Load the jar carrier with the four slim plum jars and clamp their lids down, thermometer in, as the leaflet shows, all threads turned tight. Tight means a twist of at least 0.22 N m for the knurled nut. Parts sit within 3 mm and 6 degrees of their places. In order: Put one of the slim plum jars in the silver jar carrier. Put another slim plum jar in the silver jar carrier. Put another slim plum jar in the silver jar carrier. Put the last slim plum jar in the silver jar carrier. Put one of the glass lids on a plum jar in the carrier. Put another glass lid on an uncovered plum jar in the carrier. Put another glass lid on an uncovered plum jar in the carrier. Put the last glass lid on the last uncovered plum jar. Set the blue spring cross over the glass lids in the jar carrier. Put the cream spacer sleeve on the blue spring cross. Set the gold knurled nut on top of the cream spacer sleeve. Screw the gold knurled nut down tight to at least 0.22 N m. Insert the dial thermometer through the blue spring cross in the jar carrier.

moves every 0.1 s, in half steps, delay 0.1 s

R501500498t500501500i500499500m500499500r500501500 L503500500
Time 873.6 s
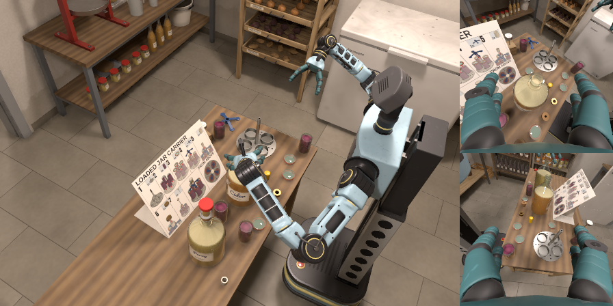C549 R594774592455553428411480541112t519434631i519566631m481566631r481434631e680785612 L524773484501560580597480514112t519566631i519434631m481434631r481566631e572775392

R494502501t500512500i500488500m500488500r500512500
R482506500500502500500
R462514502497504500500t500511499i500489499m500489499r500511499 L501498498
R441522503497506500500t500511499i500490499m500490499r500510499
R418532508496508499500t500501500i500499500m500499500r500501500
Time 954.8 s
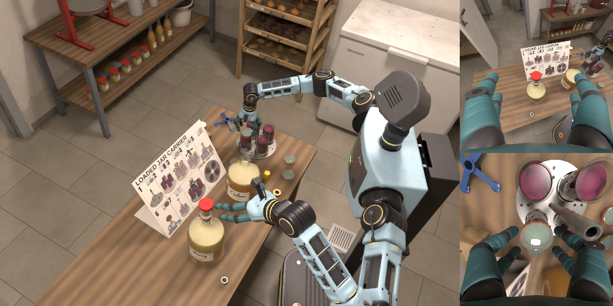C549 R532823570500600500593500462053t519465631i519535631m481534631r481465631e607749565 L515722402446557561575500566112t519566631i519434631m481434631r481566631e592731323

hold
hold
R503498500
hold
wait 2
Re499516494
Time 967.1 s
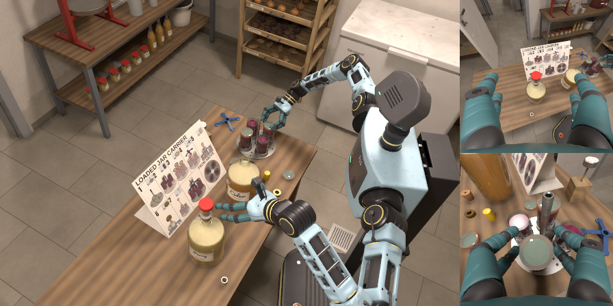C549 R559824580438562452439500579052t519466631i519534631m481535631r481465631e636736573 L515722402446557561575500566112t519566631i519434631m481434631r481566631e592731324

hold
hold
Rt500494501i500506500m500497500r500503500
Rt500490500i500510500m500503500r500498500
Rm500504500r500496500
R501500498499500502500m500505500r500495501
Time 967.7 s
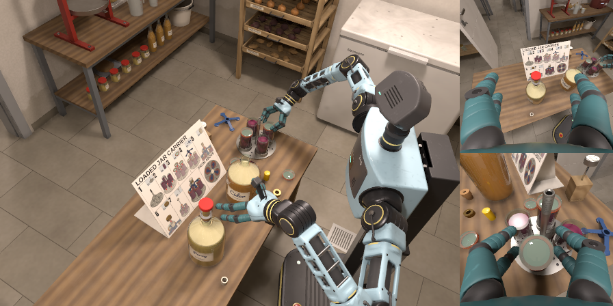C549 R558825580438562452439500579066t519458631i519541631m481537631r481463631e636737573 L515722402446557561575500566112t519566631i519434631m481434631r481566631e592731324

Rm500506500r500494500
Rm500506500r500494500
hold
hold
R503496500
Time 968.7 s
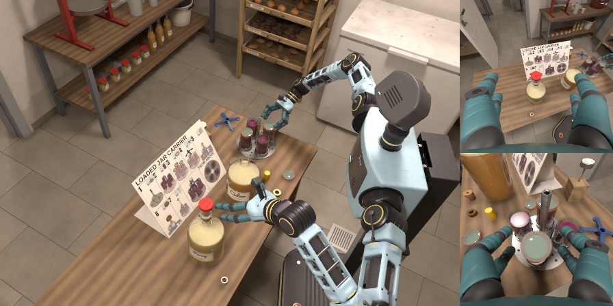C549 R563822583436559452440500580072t519456631i519544631m481544631r481456631e637734573 L515722402446557561575500566112t519566631i519434631m481434631r481566631e592731324

R553522527480524530500t500498500i500502500m500502500r500498500
R555546511477536538500
R558560493480544540500
R563566461487554535500
R563564432493562525500
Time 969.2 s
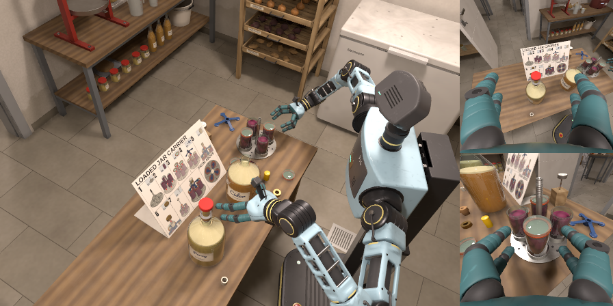C549 R574830585413533465463500593075t519454631i519546631m481546631r481454631e639744571 L515722402446557561575500566112t519566631i519434631m481434631r481566631e592731324

R561554400497566510500
R557544379500568497500
R550530363500566484500
R542518354500562474500
R533506349495560468500
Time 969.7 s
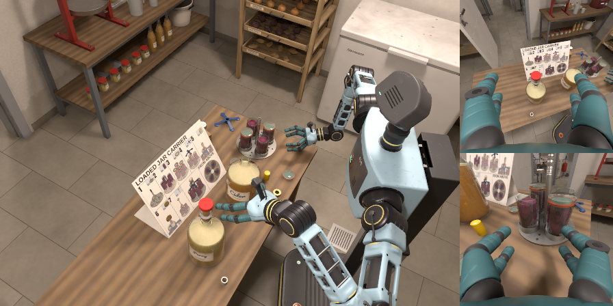C549 R585839560407535511512500599076t519454631i519546631m481546631r481454631e644745570 L515722402446557561575500566112t519566631i519434631m481434631r481566631e592731324

R524496350492556465500
R515490358490552468500e506560477
R508486373487546471500
R501488395488540477500
R497490415490534481500
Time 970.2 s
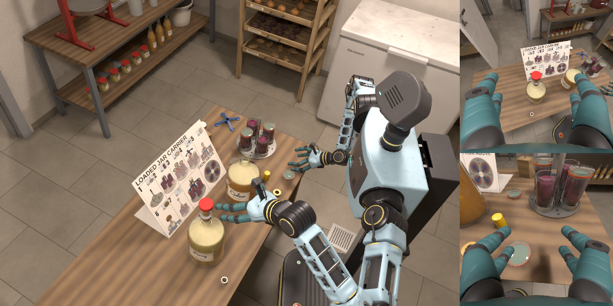C549 R588837532428556540549500587076t519454631i519546631m481546631r481454631e646757565 L515722402446557561575500566112t519566631i519434631m481434631r481566631e592731324

R494494441493526489500
R493498464495518493500
R495502483497510497500
R497504495
R500504500500502500500
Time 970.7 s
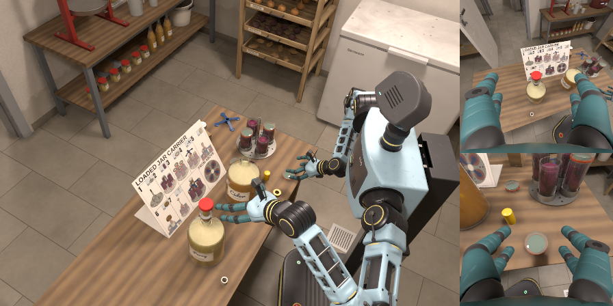C549 R587837523437562547560500580076t519454631i519546631m481546631r481454631e646766560 L515722402446557561575500566112t519566631i519434631m481434631r481566631e592731324

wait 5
R502500501
hold
hold
R495512506
R488524511
R482540516
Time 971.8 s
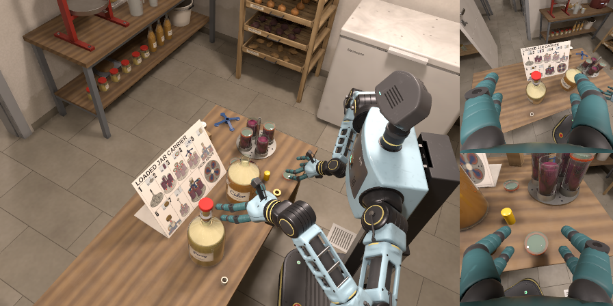C549 R586839524437562548561500579076t519454631i519546631m481546631r481454631e646767559 L515722402446557561575500566112t519566631i519434631m481434631r481566631e592731324

R478548518
R478548518
R482544516
R488532511
R492522506
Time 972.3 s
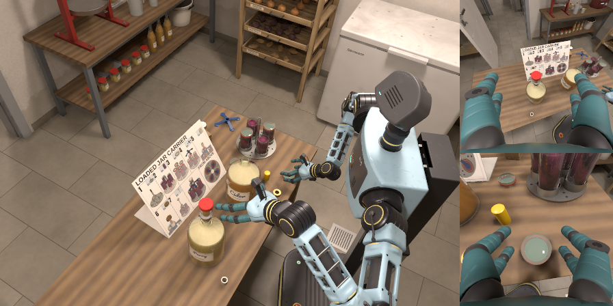C549 R581848528437561548561500579076t519454631i519546631m481546631r481454631e644771557 L515722402446557561575500566112t519566631i519434631m481434631r481566631e592731324

R496512505
hold
hold
hold
Rt500507500i500494500m500494500r500506500
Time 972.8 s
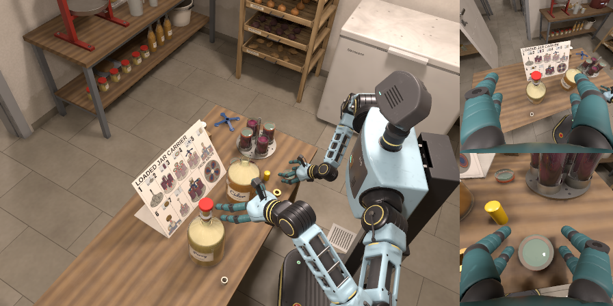C549 R580851529437562548561500580076t519454631i519546631m481546631r481454631e644771556 L515722402446557561575500566112t519566631i519434631m481434631r481566631e592731324

Rt500504500i500496500m500496500r500504500
Rt500513500i500481499m500481499r500520499
Rt500506500i500495500m500495500r500505500
Rt500505500i500496500m500495500r500504500
Rr500501500
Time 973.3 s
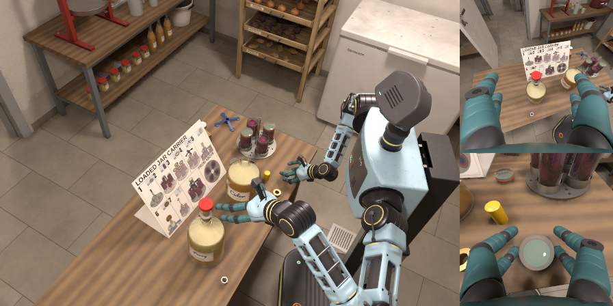C549 R580851529437562548561500580053t519465631i519535631m481536631r481464631e644771556 L515722402446557561575500566112t519566631i519434631m481434631r481566631e592731324

Rr500502500
hold
Rm500497500r500503500
hold
Rr500503500
Rm500496499r500503500
R501498498
R501484498r500504500
R500468500500502500500
R486448504500510500500m500496500
R465434508500520503500r500505500
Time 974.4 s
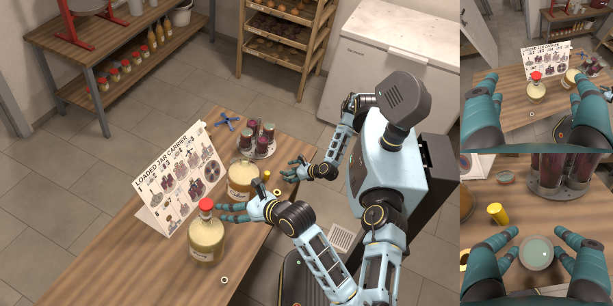C549 R580847528438562548561500579053t519465631i519535631m481536631r481464631e644770558 L515722402446557561575500566112t519566631i519434631m481434631r481566631e592731324

R440418513502538501500e469516493
R422404516502552501500r500505499e465538474
R413396535500556500500m500495500e476550460
R415396557500554500500r500505499e492554447
R425408589500544500500e506544451
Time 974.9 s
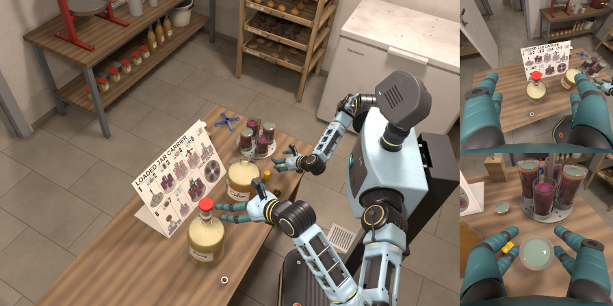C549 R566828533455562565582500557053t519465631i519535631m481536631r481465631e639776553 L515722402446557561575500566112t519566631i519434631m481434631r481566631e592731324

R436426610502532501500m500494500e513536456
R448450618502520501500e519528461
R459472611502512501500r500506499e516526461
R471492590m500494499e513522465
R480508566e510520469
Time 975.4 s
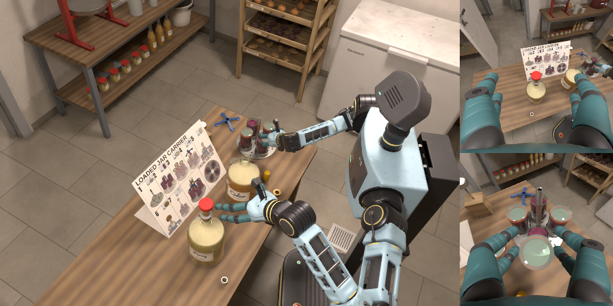C549 R553816556469563572592500539053t519465631i519535631m481536632r481465631e641783544 L515722402446557561575500566112t519566631i519434631m481434631r481566631e592731324

R490516541r500506500e509518474
R496516520e506514477
R501512508m500493499e505512478
R502506504502500501500e504510480
R502502501r500507499
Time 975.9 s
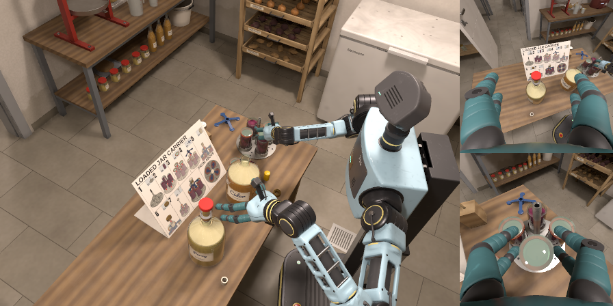C549 R551819563470562572592500539053t519465631i519535631m481535631r481464631e643786539 L515722402446557561575500566112t519566631i519434631m481434631r481566631e592731324

hold
Rr500508499
hold
hold
R502508501e500504490
R502516501r500508499e503508484
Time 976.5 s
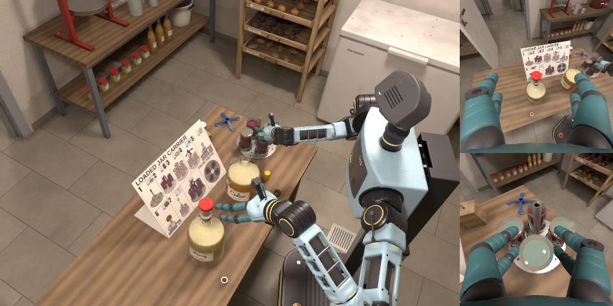C549 R551819563469562573592500539053t519465631i519535631m481535631r481464631e643786538 L515722402446557561575500566112t519566631i519434631m481434631r481566631e592731324

R502520501m500493499e503512477
R502518501e502512478
R502514501e503508484
R503512500r500509499
R503512500
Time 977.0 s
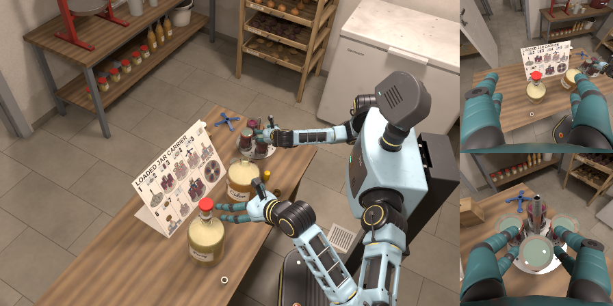C549 R551823563469562573592500539053t519465631i519535631m481535631r481465631e644788534 L515722402446557561575500566112t519566631i519434631m481434631r481566631e592731324

R503510500
R503510500m500492499
R503508500
hold
Rr500509499
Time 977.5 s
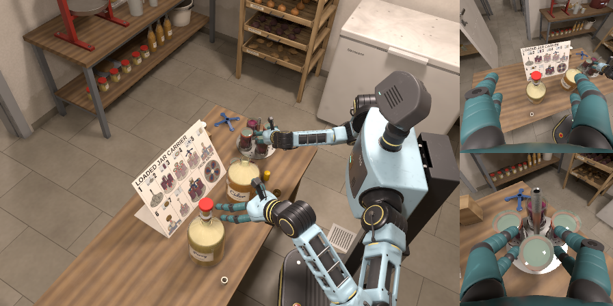C549 R551825563469561573592500539053t519465631i519535631m481535631r481465631e644788533 L515722402446557561575500566112t519566631i519434631m481434631r481566631e592731324

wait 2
Rt500490500i500510500m500502500r500498500
Rm500504500r500496500
Rm500506500r500495500
Rm500506500r500495500
Ri500501500m500506500r500494500
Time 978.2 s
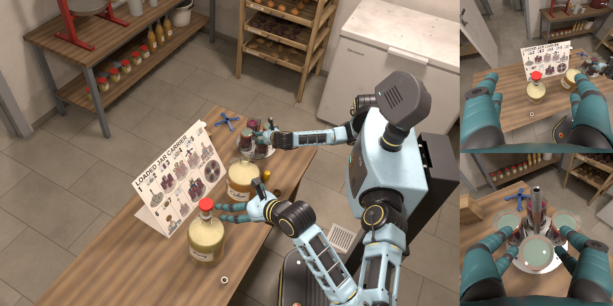C549 R551825563469562573592500539072t519456631i519544631m481541631r481460631e644789533 L515722402446557561575500566112t519566631i519434631m481434631r481566631e592731324

hold
R504494495
R509486486
R510470475502498501500
R511454465506492502500
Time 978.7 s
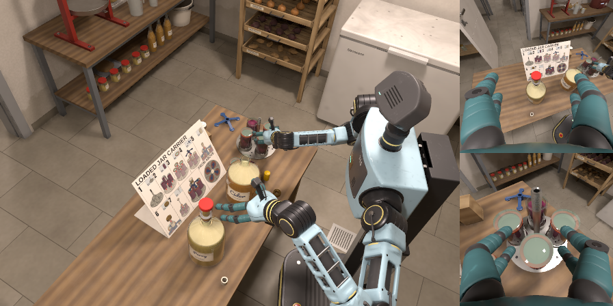C549 R552823561469561573592500539072t519456631i519544631m481544631r481456631e645789533 L515722402446557561575500566112t519566631i519434631m481434631r481566631e592731324

R500438469512480507500
R482430480521466512500
R467426496527452517500
R457426509529444521500e533446573
R453428513528440526500e534432582
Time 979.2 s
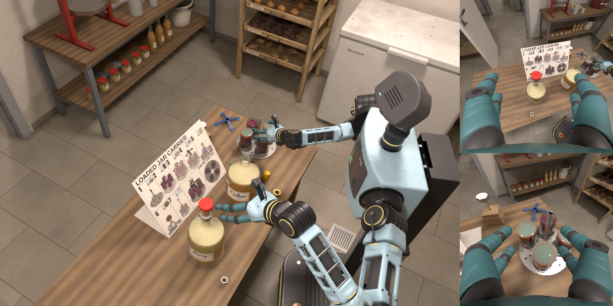C549 R547808558446547570579500561072t519456631i519544631m481544631r481456631e651783540 L515722402446557561575500566112t519566631i519434631m481434631r481566631e592731324

R450430516526440529500
R450432516524442530500
R453438516520446529500
R460446514515454525500
R467454512512460523500
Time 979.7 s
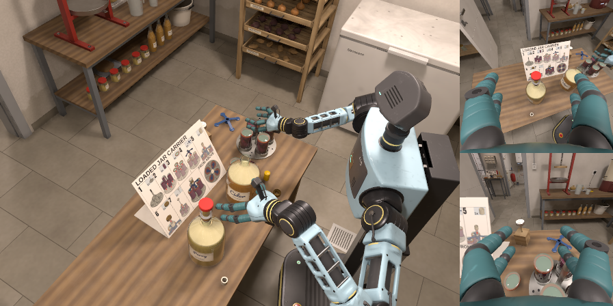C549 R536794560414522547548500588072t519456631i519544631m481544631r481456631e656769554 L515722402446557561575500566112t519566631i519434631m481434631r481566631e592731324

R477468509507472516500
R489482507505484509500
R497492503502494504500
hold
hold
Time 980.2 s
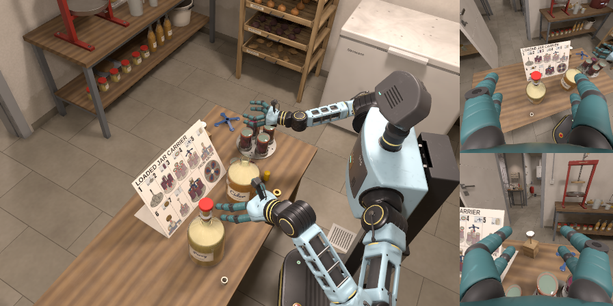C549 R532789561408514536536500593072t519456631i519544631m481544631r481456631e657767555 L515722402446557561575500566112t519566631i519434631m481434631r481566631e592731324

hold
R500496497499498502500
R490486487499490507500
R471468466499476514500e484500507
R450450438498458522500e471498513
R438438408498438522500e461494520
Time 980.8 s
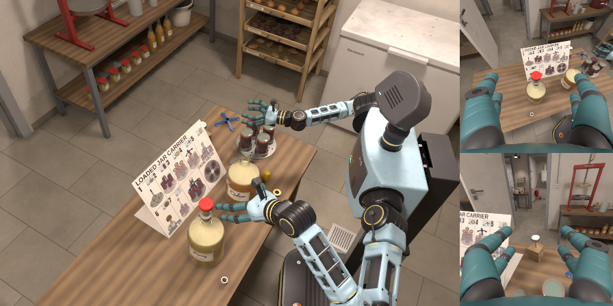C549 R528785556403507525525503597072t519456631i519544631m481544631r481456631e655767556 L515722402446557561575500566112t519566631i519434631m481434631r481566631e592731324

R439442385499422514500e454494522
R452462376503412497500
R470498382509412474500e443486526
R488534413516422451500e444484524
R506568461526442431500e447482521
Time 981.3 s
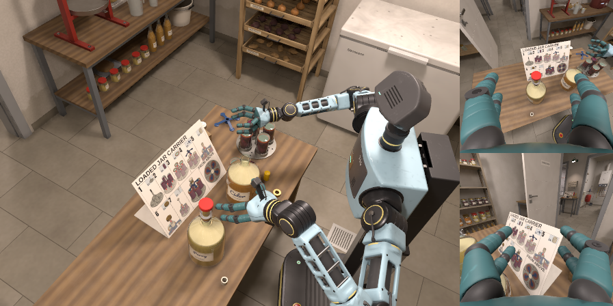C549 R517779531407513466466502594073t519456631i519544631m481545631r481456631e644764562 L515722402446557561575500566112t519566631i519434631m481434631r481566631e592731324

R517582517533468418500e450478521
R523580563537492417500e454470522
R526566591536514424500e458470520
R527544597534524440500e469474516
R522524580525524456500e478482511
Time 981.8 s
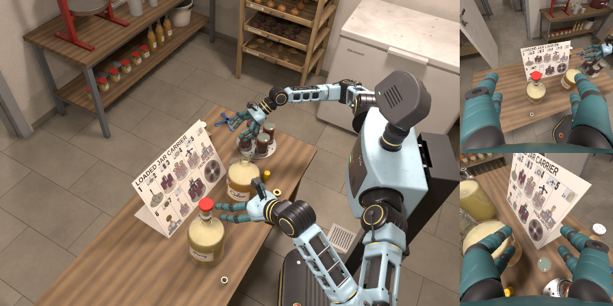C549 R522796541433567469461503592073t519456631i519544631m481545631r481456631e635759566 L515722402446557561575500566112t519566631i519434631m481434631r481566631e592731324

R515510551517516475500
hold
R503500505504502495500
hold
hold
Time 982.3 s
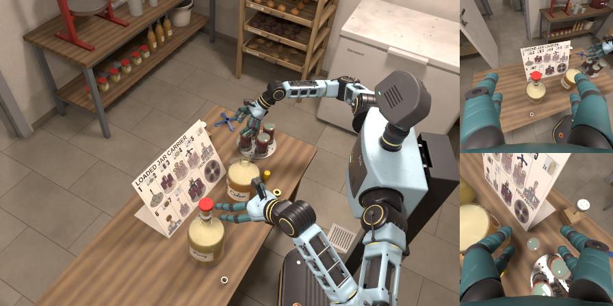C549 R524798548439577479468500595073t519456631i519544631m481545631r481456631e633758567 L515722402446557561575500566112t519566631i519434631m481434631r481566631e592731324

hold
R500504500501502496500t500505500i500496500m500495500r500505500
R497510500503504490500
R493522499507508482500i500496500m500495500
R491534495509512474500t500504500i500494500m500494500r500506500
R489552488509520466500t500510499i500485498m500485498r500515498
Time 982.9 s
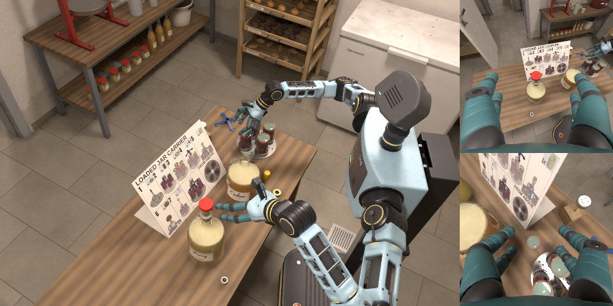C549 R523801548445581483470500596064t519460631i519541631m481540631r481460631e628760566 L515722402446557561575500566112t519566631i519434631m481434631r481566631e592731324

R488572483510530459500t499500500i500499500m500500501r500499500
R489592476508544452500t500497500m500504500r500496500
R492608472506554448500
R495610475503560448500
R498604480499562453500
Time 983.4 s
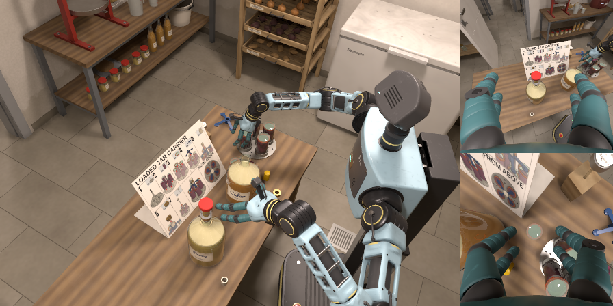C549 R520820545473596498499502600060t519461631i519538631m481538631r481462631e610770554 L515722402446557561575500566112t519566631i519434631m481434631r481566631e592731324

R502588488498556462500
R505572497496548471500
R506552502496534479500
R507534504497524487500
R505518504499514494500
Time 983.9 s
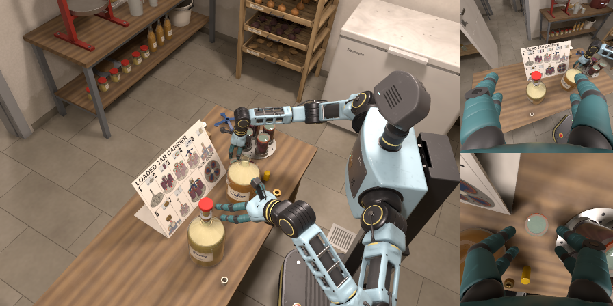C549 R521837543498600500535500594061t519461631i519538631m481539631r481462631e598773544 L515722402446557561575500566112t519566631i519434631m481434631r481566631e592731323

R503510503
hold
hold
R503500500500500500500
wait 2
R500512500
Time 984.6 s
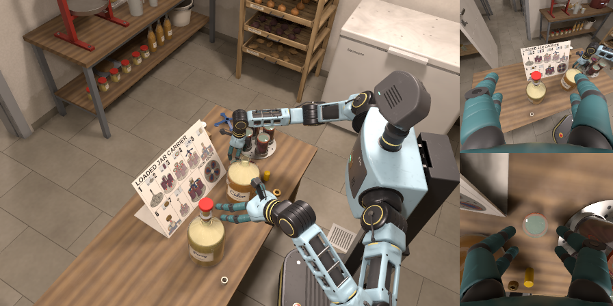C549 R521839544500600500539500592061t519461631i519538631m481539631r481462631e597773543 L515722402446557561575500566112t519566631i519434631m481434631r481566631e592731323

R498528499
R497546500
R497554497
R498554499500500500500
R500550500
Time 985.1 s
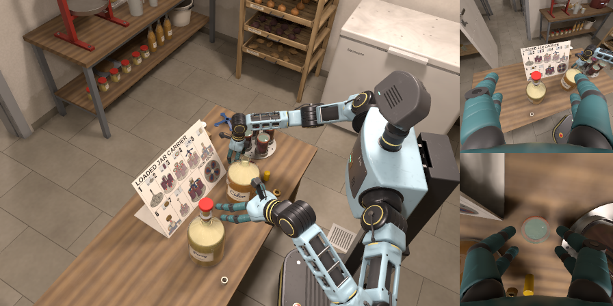C549 R520847543500600500539500592061t519461631i519538631m481539631r481462631e594774539 L515722402446557561575500566112t519566631i519434631m481434631r481566631e592731323

R502538501
R503526500
R503512500
hold
hold
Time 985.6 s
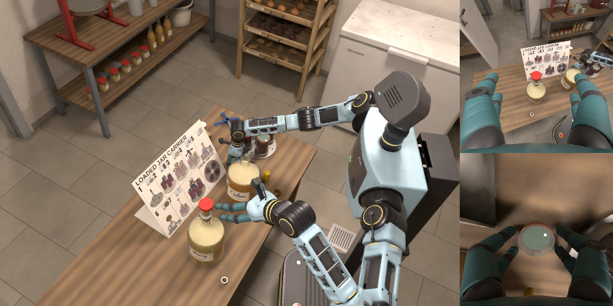C549 R520854543500600500539500592061t519461631i519538631m481539631r481462631e593774536 L515722402446557561575500566112t519566631i519434631m481434631r481566631e592731323

hold
Rt500512500i500488499m500488500r500512500
Ri500488499
Rt500512500i500488500m500488500r500512500
Rt500504500i500492499m500492499r500508499
Rt500515496i500475493m500476493r500524493
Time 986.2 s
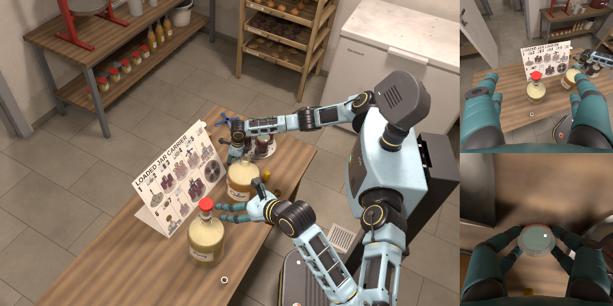C549 R520854543500600500539500592043t519471631i519530631m481530631r481470631e593774536 L515722402446557561575500566112t519566631i519434631m481434631r481566631e592731323

Rt500525490i500461482m500461483r500538483
Rt499527489i500459480m500459481r500541480
Rr500540481
hold
Rt499525491
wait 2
R502484501
R502468501
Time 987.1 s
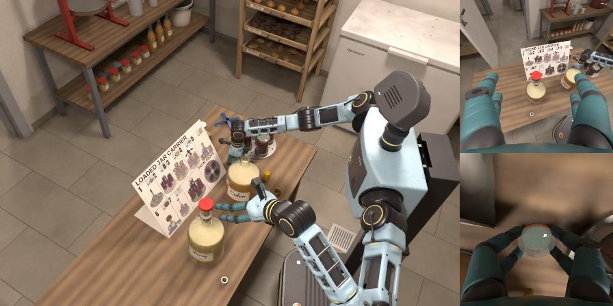C549 R520854543500600500539500592039t519473630i519529631m481529631r481472631e593774536 L515722402446557561575500566112t519566631i519434631m481434631r481566631e592731323

R500444500
R499424502
R494402508500502500500e503478534
R488386518498504499500
R486378543498506499500
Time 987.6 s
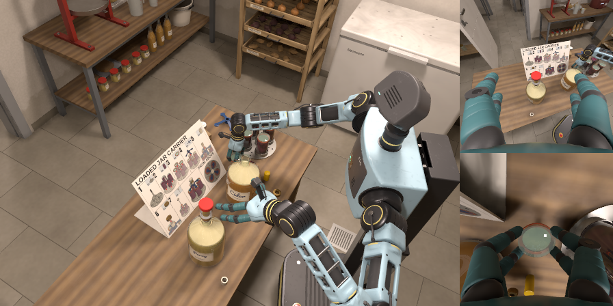C549 R519839544499600501539500592039t519473630i519529631m481529631r481472631e595771543 L515722402446557561575500566112t519566631i519434631m481434631r481566631e592731323

R486382571
R495402604
R508428630
R524460641500498500500
R537482644
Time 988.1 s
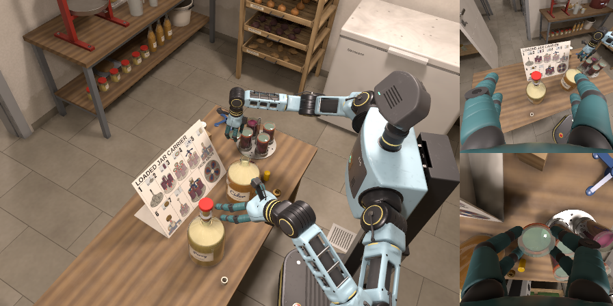C549 R518818563500600499541500591039t519473630i519529631m481529631r481472631e594762550 L515722402446557561575500566112t519566631i519434631m481434631r481566631e592731323

R552502638500496500500
R565514626500496500500
R579522596503496500500
R584522561
R574518524e575512535
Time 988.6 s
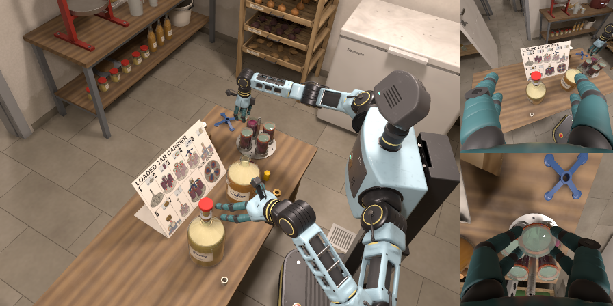C549 R530820590500600499539501592039t519473630i519529631m481529631r481472631e602759558 L515722402446557561575500566112t519566631i519434631m481434631r481566631e592731323

R559510497
R538506485
R522502482
R510502488
hold
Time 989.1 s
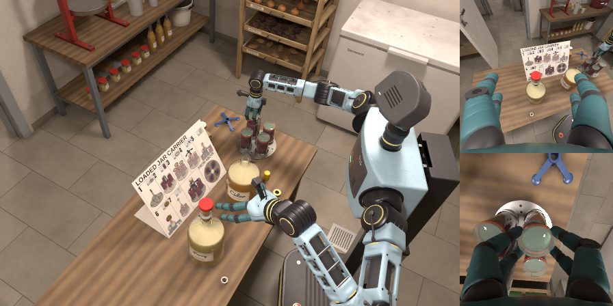C549 R540822590500600501538499592039t519473630i519529631m481529631r481472631e612761562 L515722402446557561575500566112t519566631i519434631m481434631r481566631e592731324

hold
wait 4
R503498497
hold
hold
hold
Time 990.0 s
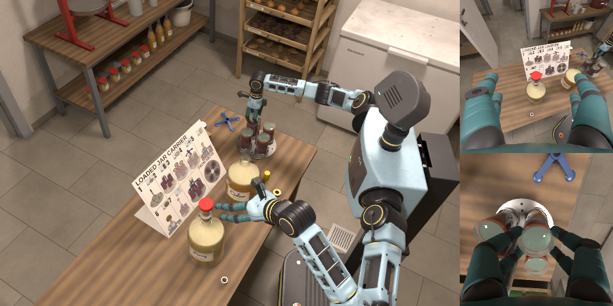C549 R541822589500600500539500592039t519473630i519529631m481529631r481472631e612761562 L515722402446557561575500566112t519566631i519434631m481434631r481566631e592731324

R501506498
R500512500
R500518500
R500516500
R501514498
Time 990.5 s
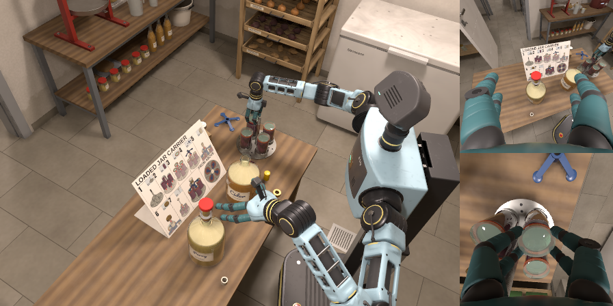C549 R540825589500600500539500592039t519473630i519529631m481529631r481472631e611762561 L515722402446557561575500566112t519566631i519434631m481434631r481566631e592731324

R501510498
R501510498
R501508498
R503508500
R503508500
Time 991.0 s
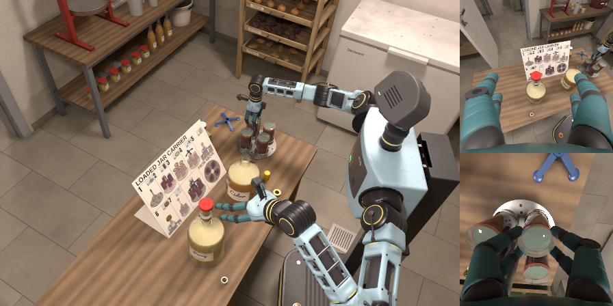C549 R540828589500600500538500592039t519473630i519529631m481529631r481472631e611762560 L515722402446557561575500566112t519566631i519434631m481434631r481566631e592731324

hold
hold
hold
Rt499513497i500478493m500478493r500521494
Rt500499500i500499500m500499500r500499500
Rt500498500i500502500m500502500r500498500
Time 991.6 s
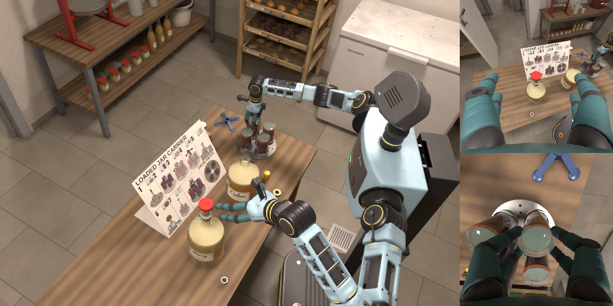C549 R540828589500600500539500592042t519472630i519530631m481530631r481471631e610762560 L515722402446557561575500566112t519566631i519434631m481434631r481566631e592731324

Rt500497500i500504500m500504500r500496500
Rt500495500i500505500m500505500r500495500
Rt499495500m500505500r500495500
Rt499496501m500503500r500497500
Ri500501500m500501500
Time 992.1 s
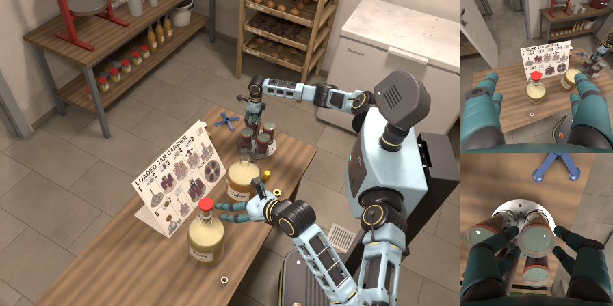C549 R540828589500600500539500592053t519465631i519535631m481536631r481465631e610763560 L515722402446557561575500566112t519566631i519434631m481434631r481566631e592731324

R503492500
R503482500
R503472500t500512500i500489500m500488500r500511500
R501462498t500507499i500489499m500489499r500511499
R501466498t500503500i500496500m500497500r500504500
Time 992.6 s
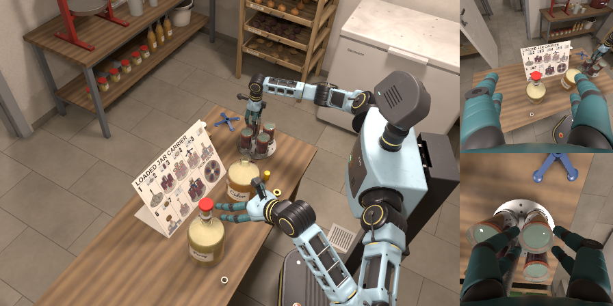C549 R540824589500600500539500592040t518472631i519528631m481528631r481472631e611761561 L515722402446557561575500566112t519566631i519434631m481434631r481566631e592731324

Rt500504500i500496500m500496500r500504500
Rt500512497i500485496m500484496r500515496
R503496500t500504500i500497500m500496500r500503500
Rt500508498i500487497m500487497r500513497
Rt500497502i500505502m500505502r500495502
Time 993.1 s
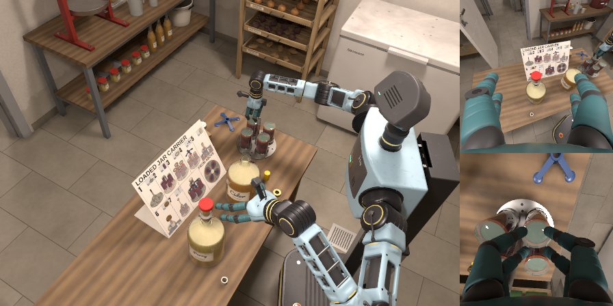C549 R540822589500600500539500592023t518479630i519519629m481519629r481481629e612761562 L515722402446557561575500566112t519566631i519434631m481434631r481566631e592731324

Rt500497501 B502500500
B509499500
B519497499
B528495499
Rm500501500 B537494499
